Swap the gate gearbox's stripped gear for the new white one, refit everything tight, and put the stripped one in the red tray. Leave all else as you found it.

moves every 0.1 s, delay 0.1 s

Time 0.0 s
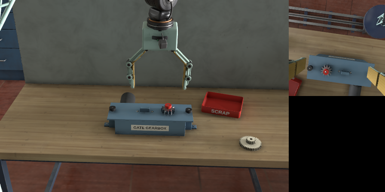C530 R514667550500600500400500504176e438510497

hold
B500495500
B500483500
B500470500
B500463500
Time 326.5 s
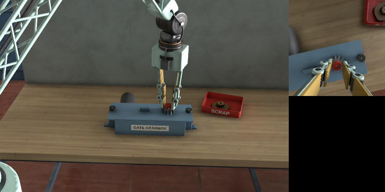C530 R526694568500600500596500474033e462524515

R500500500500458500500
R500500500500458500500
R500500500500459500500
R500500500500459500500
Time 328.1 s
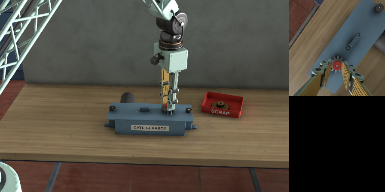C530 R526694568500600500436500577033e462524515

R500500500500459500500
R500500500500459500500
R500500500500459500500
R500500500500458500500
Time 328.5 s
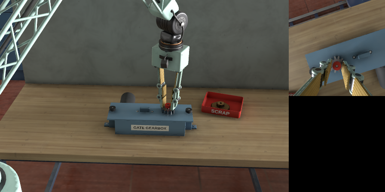C530 R526694568500600500406500534033e462524515

R500500500500458500500
R500500500500459500500
R500500500500459500500
R500500500500458500500
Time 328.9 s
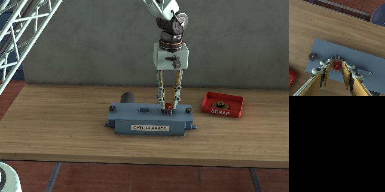C530 R526694568500600500403500474033e463525515

R500500500500458500500
R500500500500459500500
R500500500500463500500
R500500500500470499500
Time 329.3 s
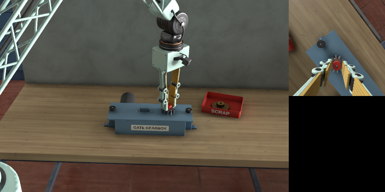C530 R526694568500600500439500421033e463525515

R500500500500481500500
R500500500500492500500
hold
R500500500500500500485
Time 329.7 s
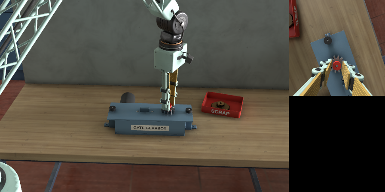C530 R526694568500600500449500414033e463525515

hold
hold
hold
hold
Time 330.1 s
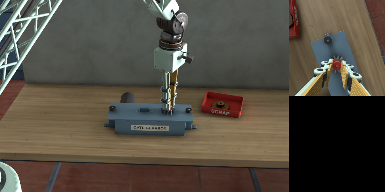C530 R526694568500600500449500414025e463525515

hold
hold
R500500500500507500490
R500500500500516500500
R500500500500527500500
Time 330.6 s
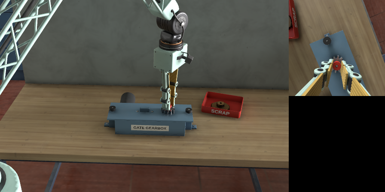C530 R526694568500600500440500420025e463525515

R500500500500535500500
R500500500500540500500
R500500500500541500500
R500500500500542500500
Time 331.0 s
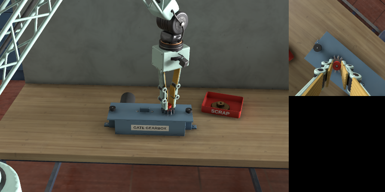C530 R526694568500600500404500471025e463525515

R500500500500542500500
R500500500500542500500
R500500500500541500500
R500500500500541500500
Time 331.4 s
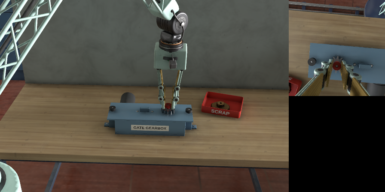C530 R526694568500600500403500524025e463525515

R500500500500542500500
R500500500500542500500
R500500500500541500500
R500500500500541500500
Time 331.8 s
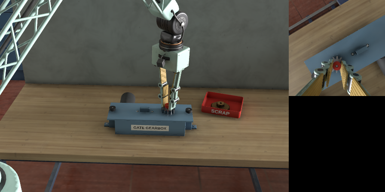C530 R526694568500600500434500575025e463524515

R500500500500542500500
R501500500500542500500
R501500500500542500500
R500500500500541500500
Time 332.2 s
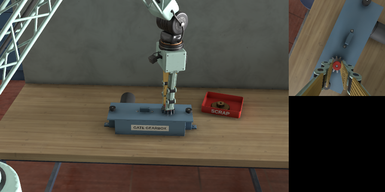C530 R526694568500600500498500600024e463525515

R500500500500541500500
R500500500500542500500
R500500500500542500500
R500500500500542500500
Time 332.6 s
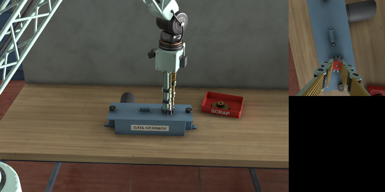C530 R526694568500600500549500587024e462524515

R500500500500541500500
R500500500500541500500
R500500500500542500500
R500500500500542500500
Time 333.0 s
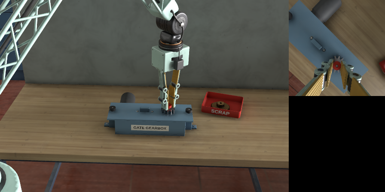C530 R526694568500600500593500536024e462524515

R500500500500541500500
R500500500500541500500
R500500500500541500500
R500500500500542500500
